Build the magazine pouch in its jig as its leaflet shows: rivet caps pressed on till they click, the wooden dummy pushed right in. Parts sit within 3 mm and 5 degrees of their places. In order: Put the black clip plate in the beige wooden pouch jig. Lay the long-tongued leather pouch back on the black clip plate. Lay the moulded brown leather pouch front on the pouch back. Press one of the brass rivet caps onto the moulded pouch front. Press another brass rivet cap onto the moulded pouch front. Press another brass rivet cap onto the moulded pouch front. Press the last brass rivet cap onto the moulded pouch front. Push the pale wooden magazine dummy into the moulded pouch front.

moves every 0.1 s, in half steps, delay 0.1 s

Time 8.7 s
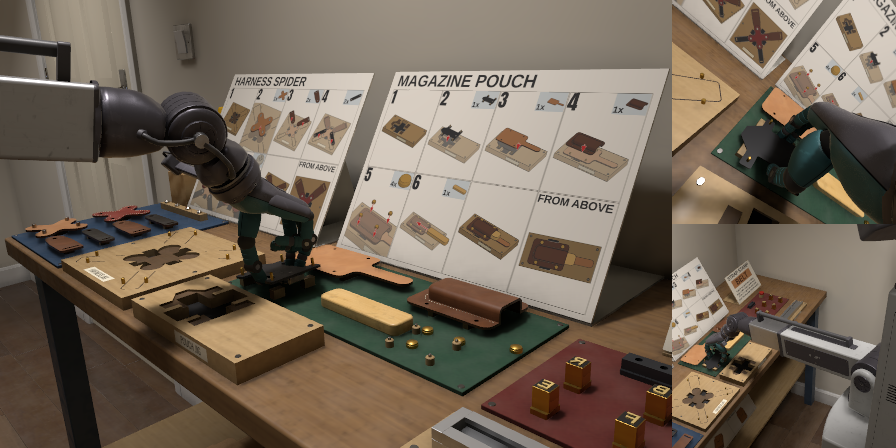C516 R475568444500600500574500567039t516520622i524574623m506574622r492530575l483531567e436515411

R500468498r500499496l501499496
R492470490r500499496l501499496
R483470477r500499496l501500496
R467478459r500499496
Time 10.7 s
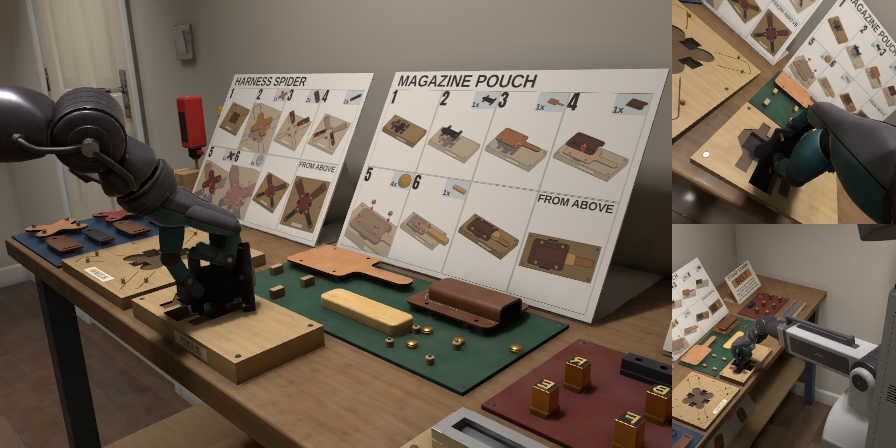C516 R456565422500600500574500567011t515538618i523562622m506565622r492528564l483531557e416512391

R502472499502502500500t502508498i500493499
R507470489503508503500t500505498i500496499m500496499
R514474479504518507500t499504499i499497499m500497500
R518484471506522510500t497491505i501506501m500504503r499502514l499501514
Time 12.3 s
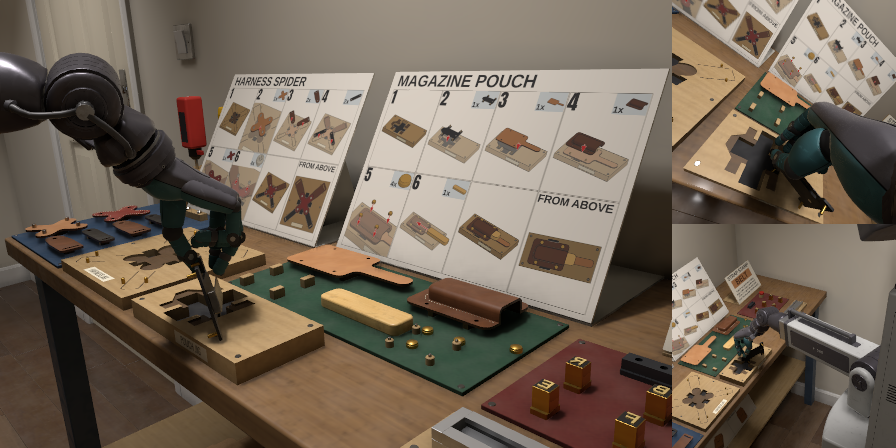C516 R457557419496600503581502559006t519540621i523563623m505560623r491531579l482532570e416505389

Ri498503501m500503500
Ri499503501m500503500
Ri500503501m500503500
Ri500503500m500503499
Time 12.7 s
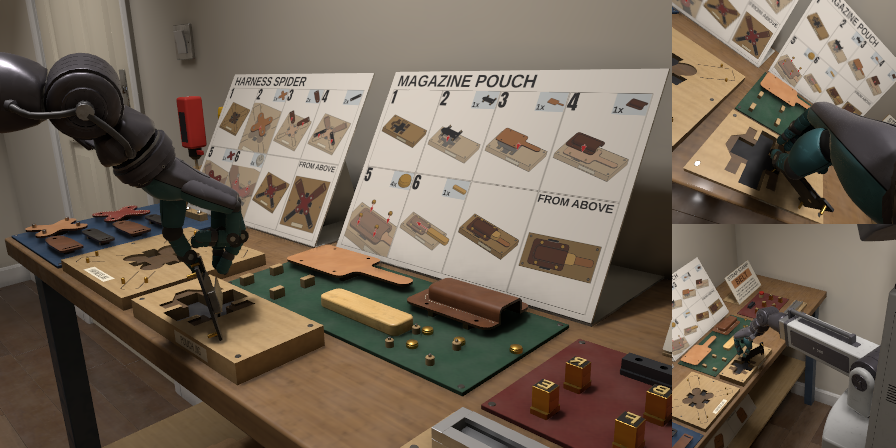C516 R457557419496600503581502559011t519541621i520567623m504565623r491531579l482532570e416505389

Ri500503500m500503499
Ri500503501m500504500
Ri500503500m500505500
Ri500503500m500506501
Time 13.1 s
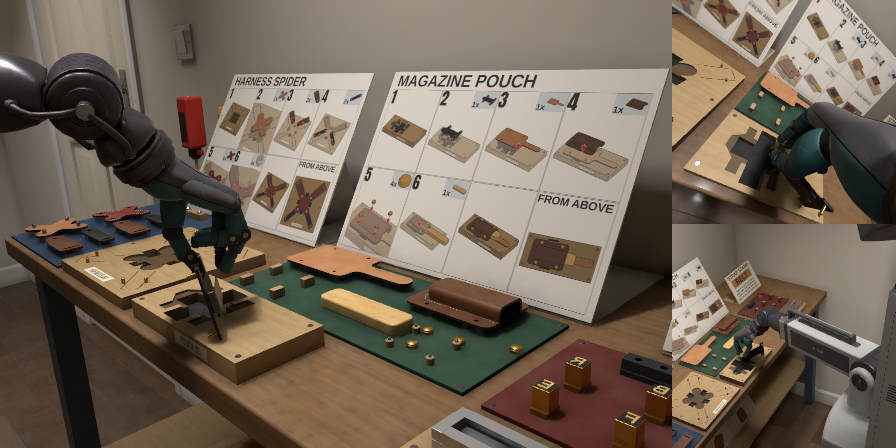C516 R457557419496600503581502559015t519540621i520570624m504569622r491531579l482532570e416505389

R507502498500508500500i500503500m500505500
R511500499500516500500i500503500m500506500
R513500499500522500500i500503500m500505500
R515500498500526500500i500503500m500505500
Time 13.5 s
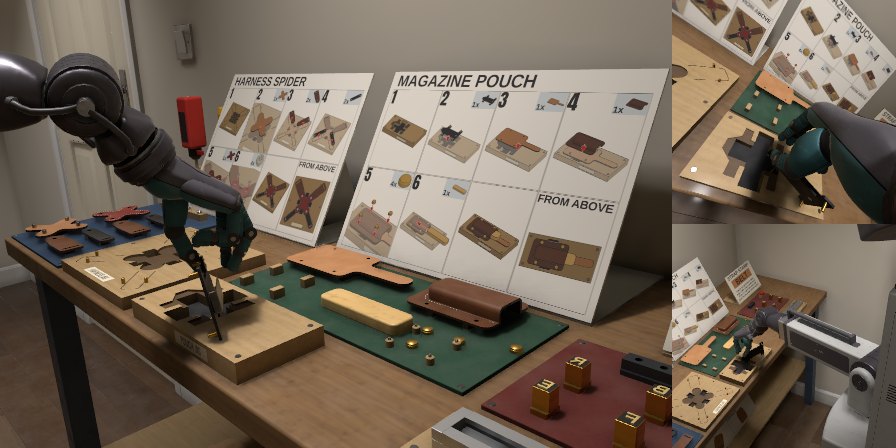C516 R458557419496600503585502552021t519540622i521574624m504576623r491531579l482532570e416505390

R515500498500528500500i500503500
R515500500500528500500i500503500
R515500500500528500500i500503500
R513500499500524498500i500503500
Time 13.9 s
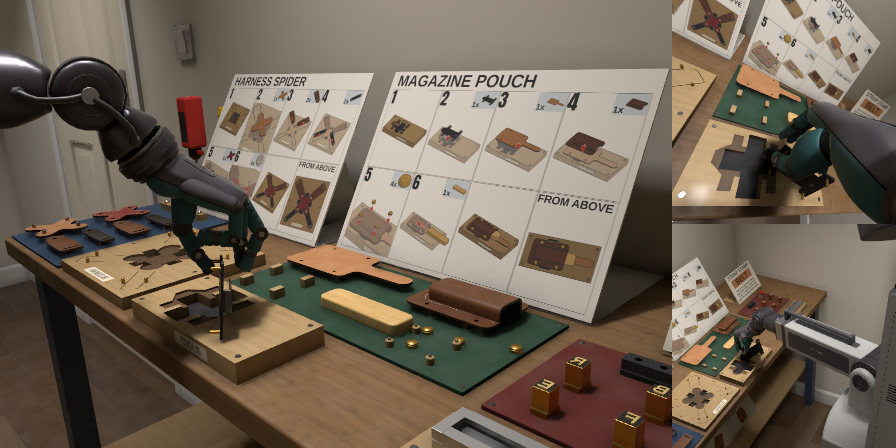C516 R461557419497600504594502534026t516538622i521578624m504580623r491531579l482532570e416505393

R508500500499514498500i500503500
R504500501498506500500i500503500
Ri501503500
Ri501503500
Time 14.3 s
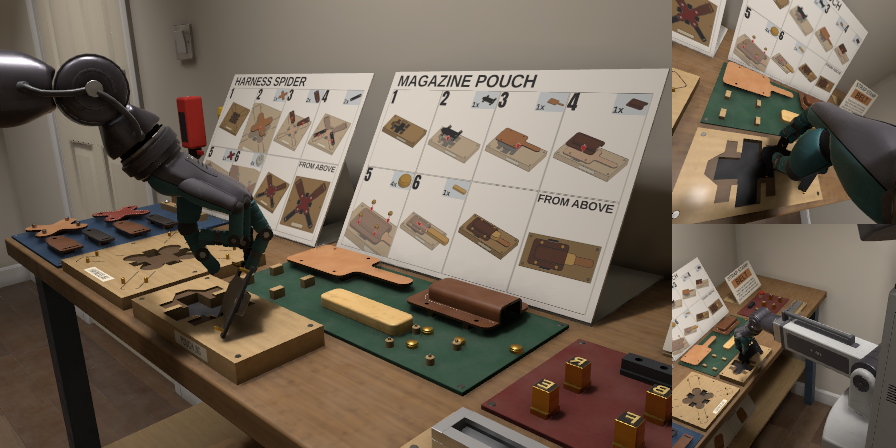C516 R462557419498600504597501525028t515538622i521581624m504580623r491531579l482532570e415505396

Ri500503500
R506504501499500504500i500503500
R510508502498500508500i500503499
R514510503497500512500i500503499
R516510504496500516500i500503499
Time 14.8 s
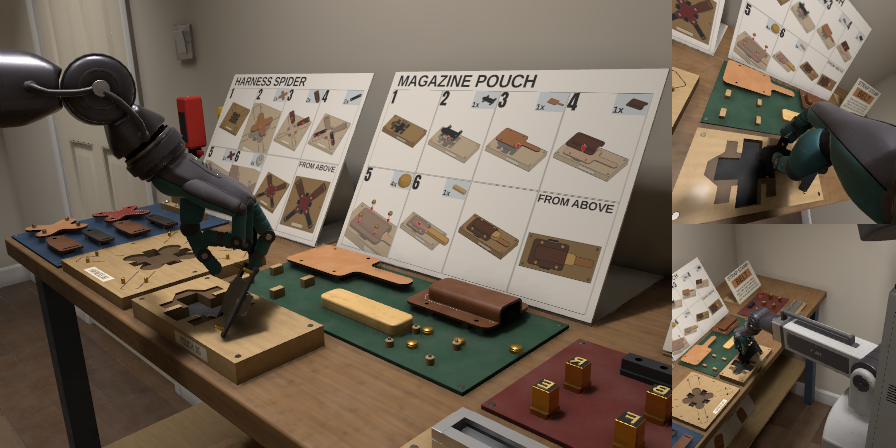C516 R463558419495600503597504525030t515538622i521585623m504580623r491531579l482532570e417505396

R517510504493498519500i500502500
R516510504493498519500i500499500
R516510502494500517500i500495500
R516510502494500517500i500497500
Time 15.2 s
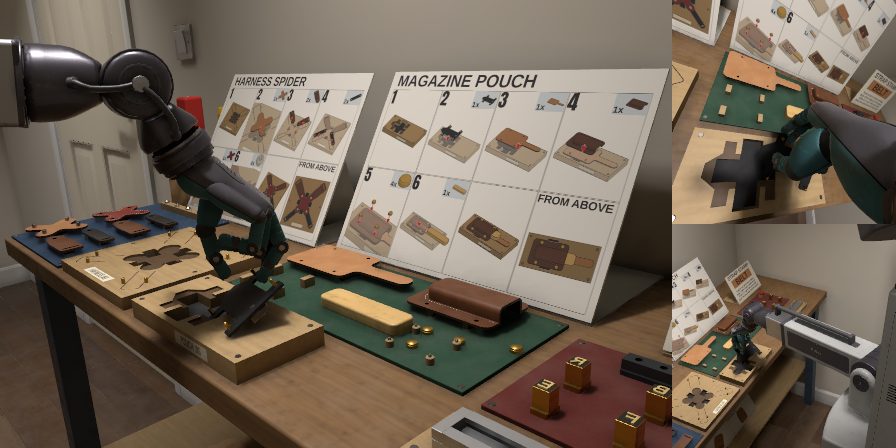C516 R466560420483599499595517525032t515538622i521588623m504580623r491531579l482532570e426504399

R518512502494500517500i500497500
R518512502496500516500i500495500
R516510502497500514500
R516508502497500514500
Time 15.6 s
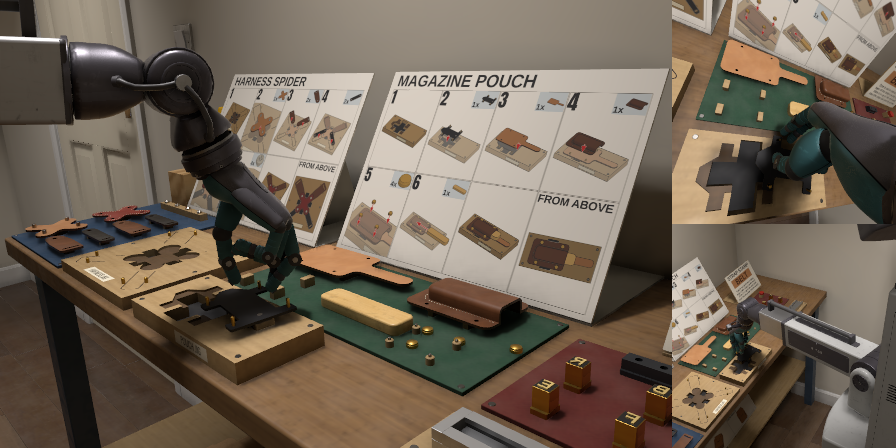C516 R469562420471596496593529524030t515538622i521583623m504580623r491531579l482532570e436505402

R512506503
hold
hold
hold
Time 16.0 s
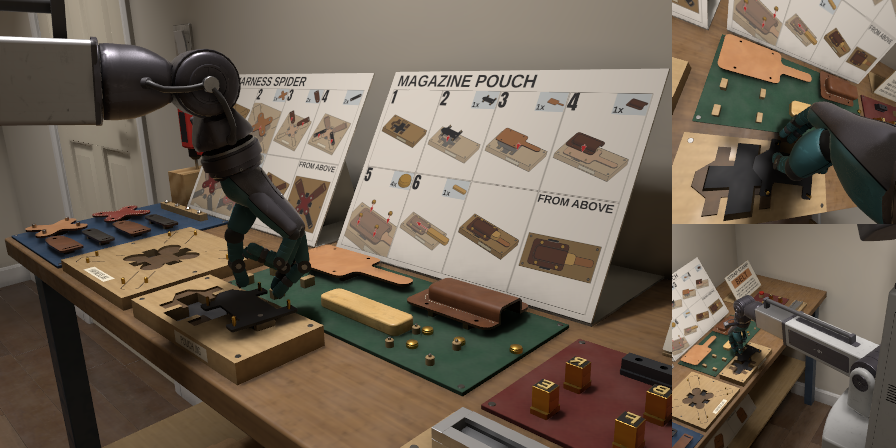C516 R470563421465594494591535523028t515538622i521580623m504580623r491531579l482532570e441505403

R502492500t500484500i503494500m502494500
R500484498t500480500i503497500m502497500
R501480496501496496500t500479500i502502500m502502500
R500482492502490492500t500484499i500508500m500508500
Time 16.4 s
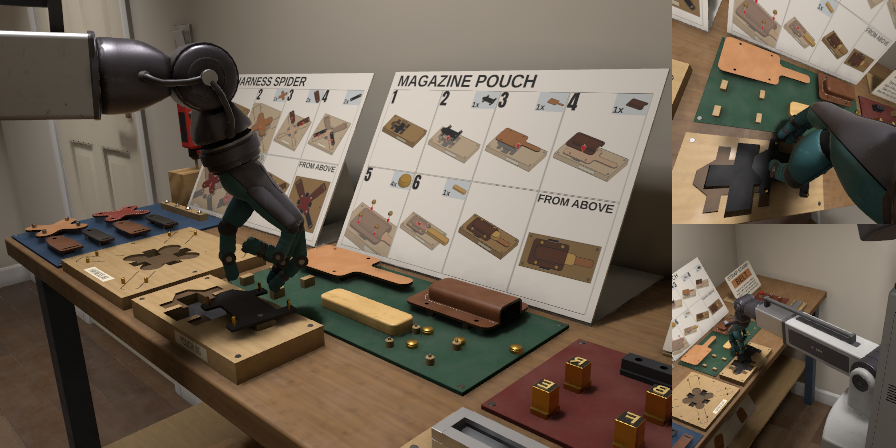C516 R470561420466594494591535523035t515527622i524576623m506576623r491531579l482532570e441504403

R500488485503484486500t500487500i500510500m500510500
R497494481507480481500i500508500m500508500
R497500479510478478500t500495500
R497502479508478477500
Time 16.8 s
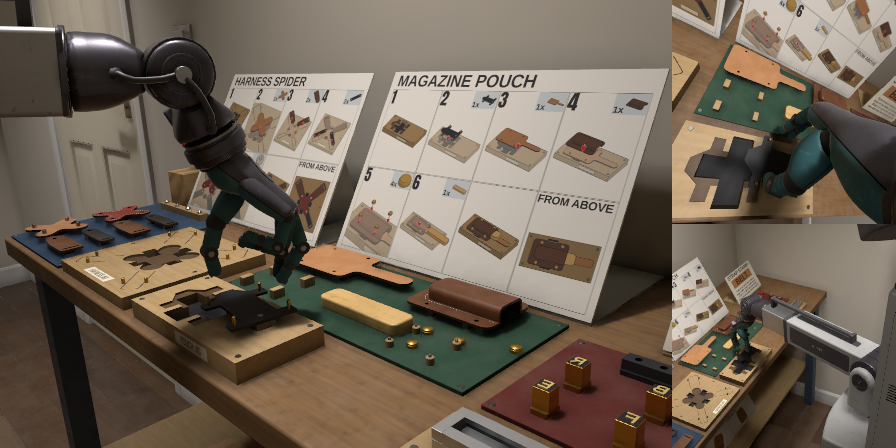C516 R470559418475597494591525534063t515509622i524586623m506586623r491531579l482532570e436502398

R498504477508478477500
R497506479508478477500
R499508481507480481500
R500508485506484485500
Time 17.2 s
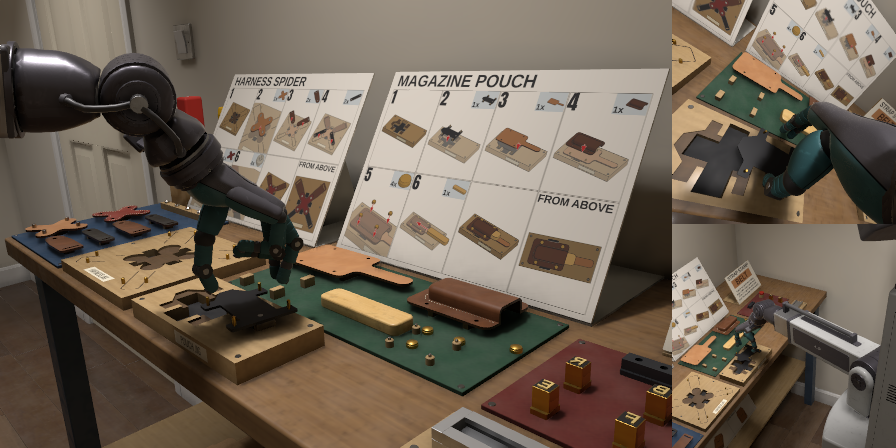C516 R470560413495600497586506551066t515507622i524588623m506588623r491531579l482532570e429506389

R501506490504492491500
hold
hold
hold
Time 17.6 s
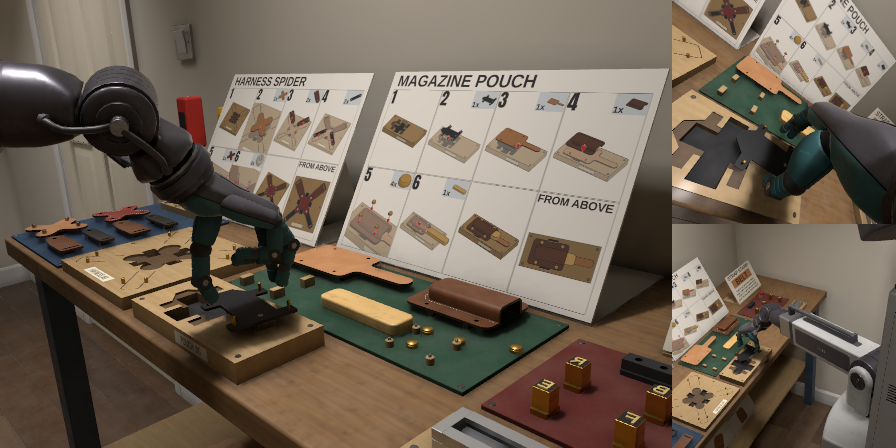C516 R470561411500600499583500556066t515507622i524588623m506588623r491531579l482532570e426508385

hold
hold
R501500502
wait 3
R502514500500498500500
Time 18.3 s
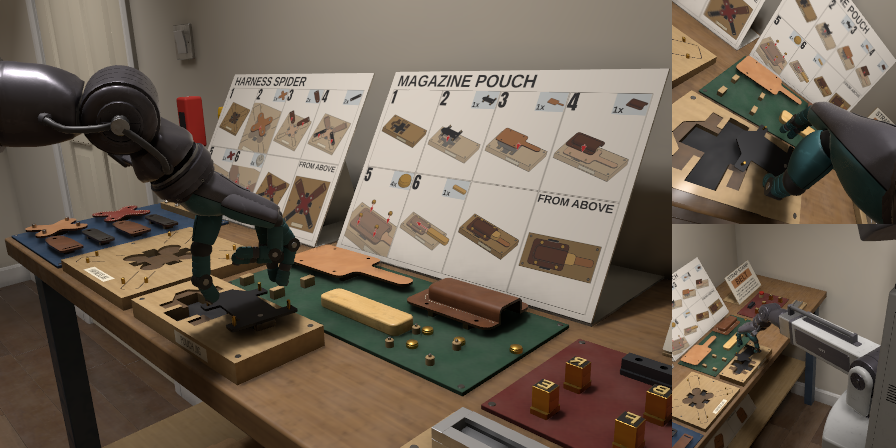C516 R470561411500600499583500556066t515507622i524588623m506588623r491531579l482532570e426508385

R500526500502498500500
R500528500
R500524500
R502520500
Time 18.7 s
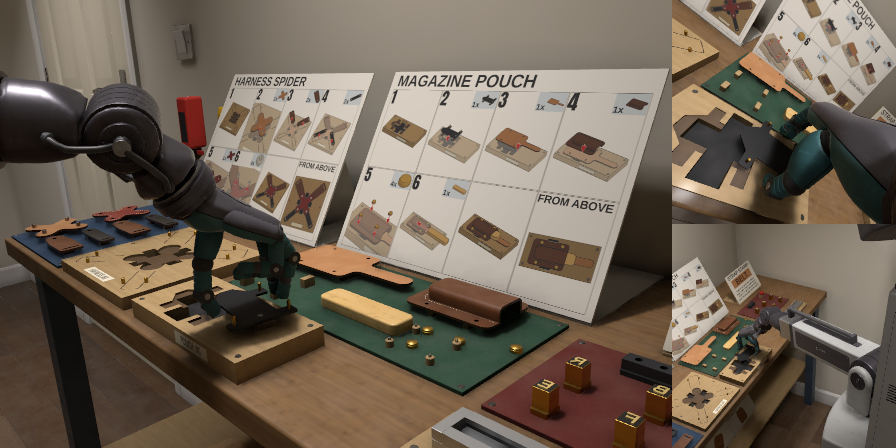C516 R470565411500600500582500557066t515507622i524588623m506588623r491531579l482532570e426511385

R502512500
R502506500
hold
hold
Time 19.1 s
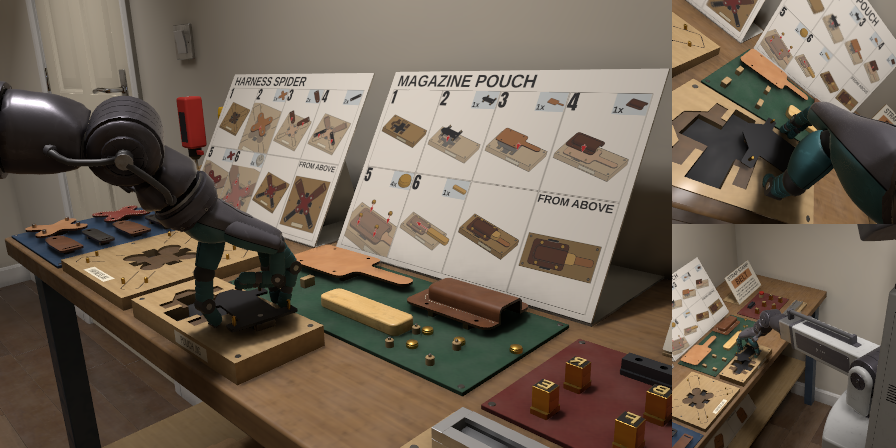C516 R470567411500600500582500557066t515507622i524588623m506588623r491531579l482532570e426514385

hold
R500500500t500503500i500497500m500496500
Rt500505500i500496500m500495500
Ri500496500m500495500
Ri500496500m500495500
Rt500502500i500496500m500495500
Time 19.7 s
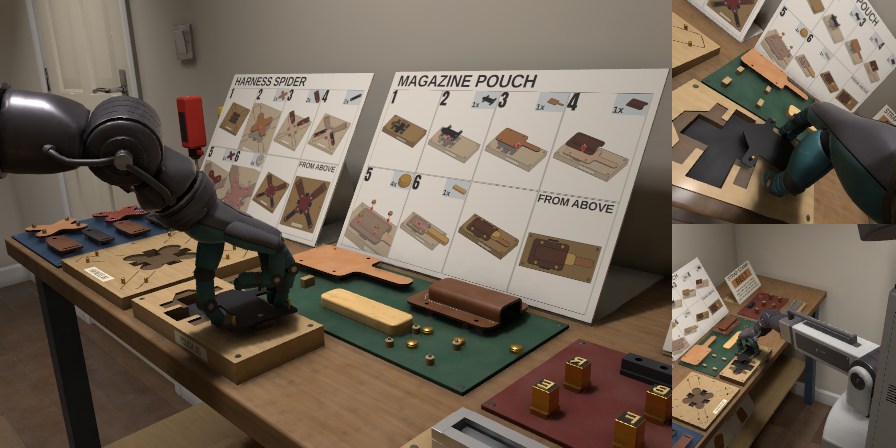C516 R470567411500600500582500557058t515511622i524584623m506584623r491531579l482532570e426514385

Ri500496500m500495500
Rt500502500i500496500m500495500
Rt500503500i500496500m500495500
Rt500504500i500495500m500495500
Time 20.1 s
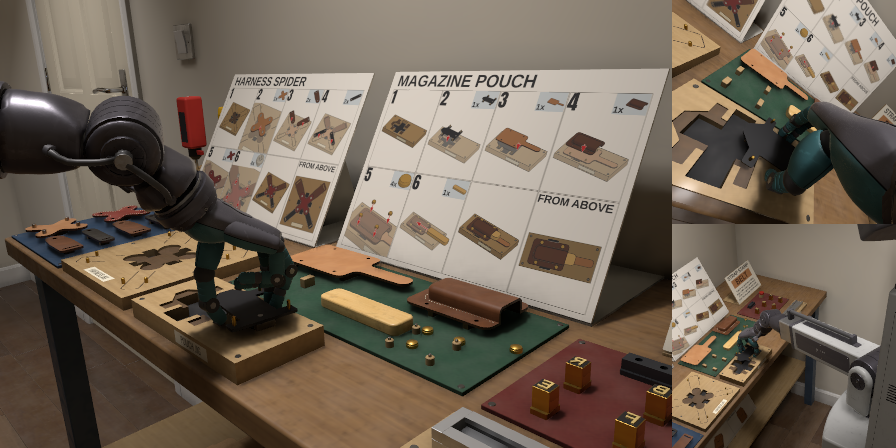C516 R470567411500600500582500557050t515514622i524579623m506577623r491531579l482532570e426514385

Rt500504500i500495500m500495500
Ri500494500m500495500
Rt500498500i500494500m500501500
Ri500494500m500501500
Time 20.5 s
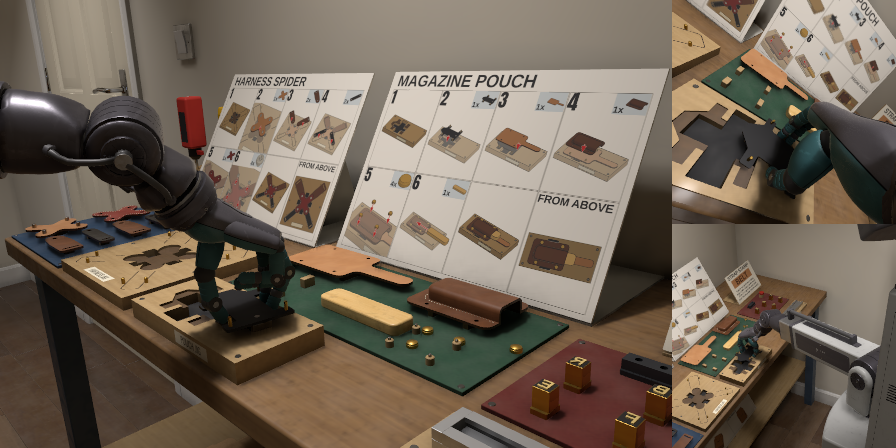C516 R470567411500600500582500557042t515516622i524573623m506573623r491531579l482532570e426514385

R502496500t500505499i500498499m500498499r500500499
R500490502t501513498i499498499m500494499r500499497l501500498
R494486507498498500500t501518497i499496499m500492498r501499496l502499496
R484484513498494500500t501515497i499494499r501499496
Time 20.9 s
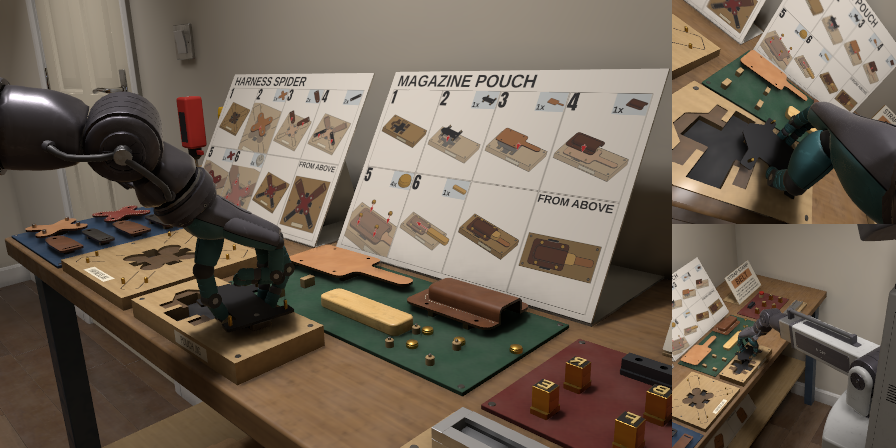C516 R470566411500600500582500557041t515517622i524572623m506572623r491531578l482532569e426513385

R471490524500490500500i499492499m500492498r500499496l502500496
R459496533502486500500r500499496l502499496
R453502538500484500500r500499496
R453504538500484500500m499492498r500499496l501499496
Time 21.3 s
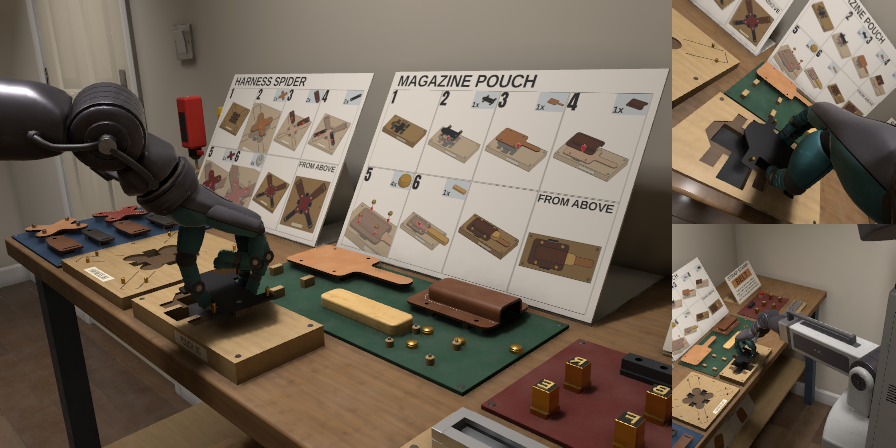C516 R464564416501600500578500562040t515518622i524572623m507572623r492530574l484531564e421511387

R466510527500488500500r500499496
R482514516
R494510507501498502500r500499496l500500498
R500504502
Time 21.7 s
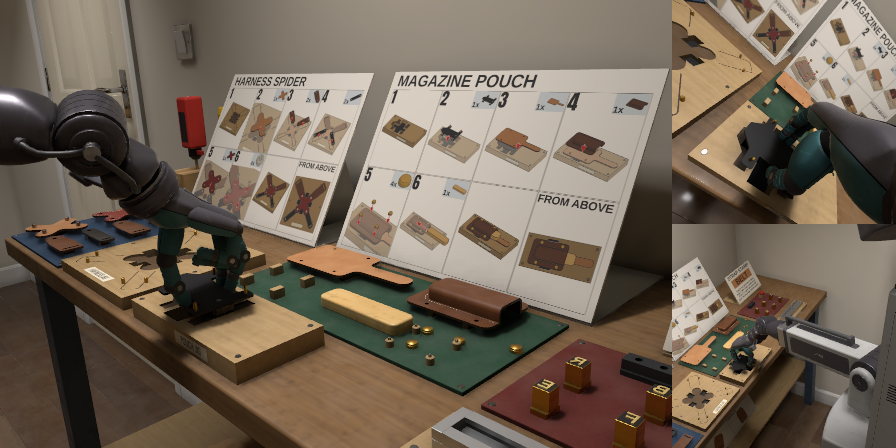C516 R456566422501600499573500569040t515517622i523572623m506571623r492528570l484530560e416512391

Rr500500496
Rl500501499
R502500500499500498500
R500502502492500492500r500500497l500501499
R499504504485500486500
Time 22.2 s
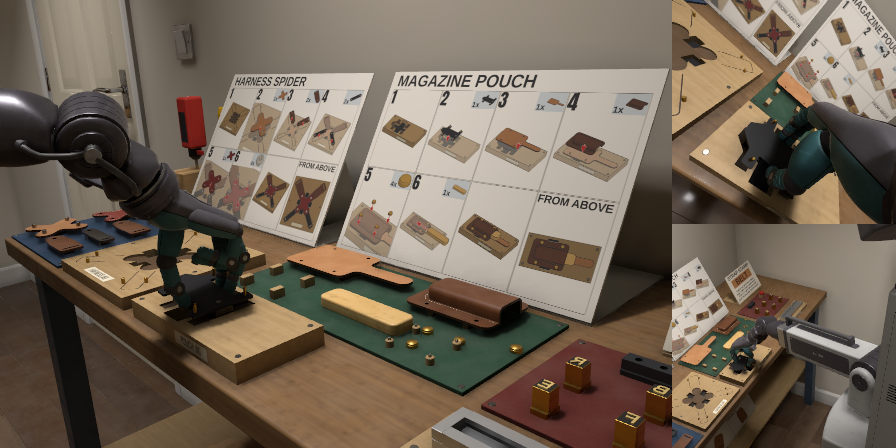C516 R456567422501600499572500569040t515517622i523572623m506571623r492528567l483531558e416513391

R499504504
R502504500495500497500
R502508500
R502510500r500501498
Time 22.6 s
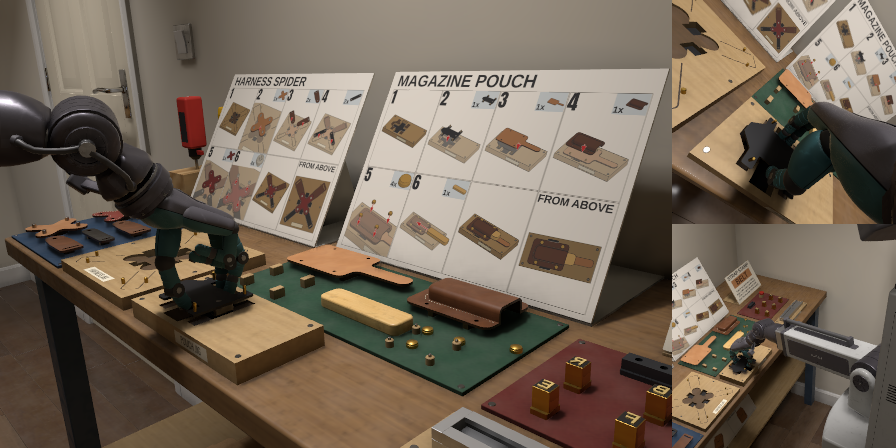C516 R456567422507599492573500569040t515517622i523572623m506571623r492528565l483531557e413513394

R500510500
R500508498
R502506499
R502506500
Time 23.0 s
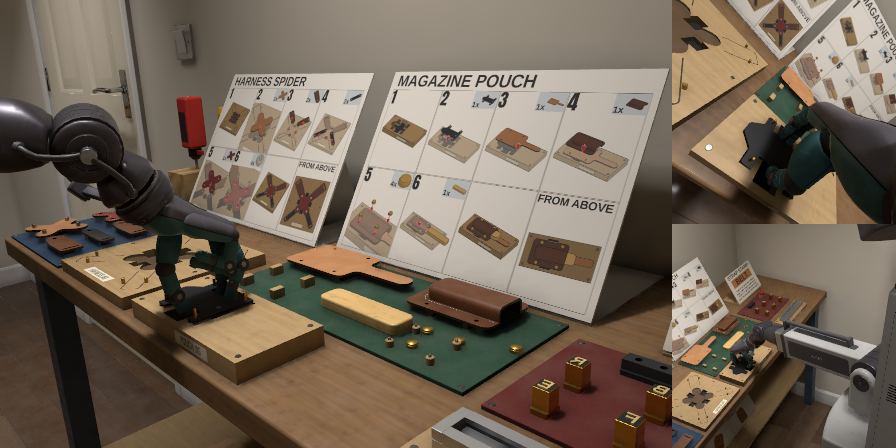C516 R456569422507599492572500569040t515517622i523572623m506571623r492529564l483531557e413515394

R502506500
R502506500
hold
hold
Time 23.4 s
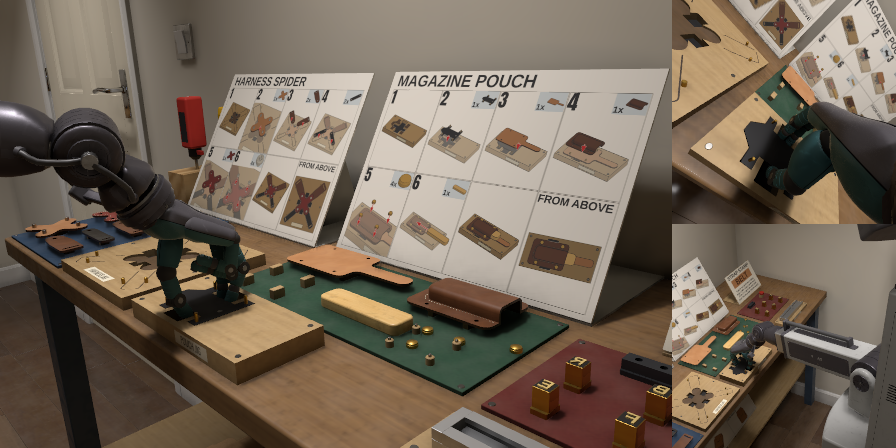C516 R456570422507599492572500569040t515517622i523572623m506571623r492529564l483531557e413516394

R500502500t500511498i500495499m500494498
R500504500t500504500i500498500m500498500
Rt500499500i500501500m500501500r500500501
Rr500500501
Rt500499500i500501500m500501500r500500499
Rt500499500i500501500m500501500r500500499
Rt500497500i500503500m500503500
Rt500494500i500508500m500508500r500500503l500500503
